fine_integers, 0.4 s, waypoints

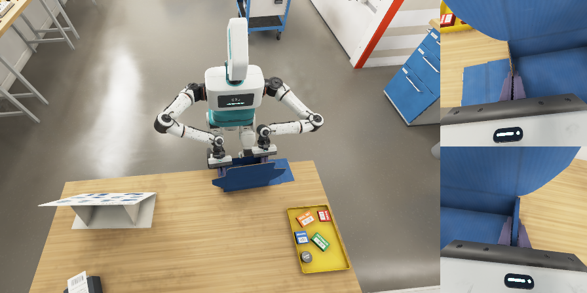R 545 -106 820, 76 6 -65, 8 -100 -1, 12. L 491 140 828, 59 4 -81, 6 -100 -1, 2. Base. Camera 1017 -133 1960, -54 2 -84, 7 100 -2
54486,-10594,81955,-28144,-989,-12962,1173,49074,13984,82796,-29590,-908,-9636,249,0,0,0

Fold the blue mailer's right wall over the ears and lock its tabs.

54824,-10746,82418,-27909,-954,-13614,1130,48376,14104,83765,-29630,-813,-9542,3888,12,11,2
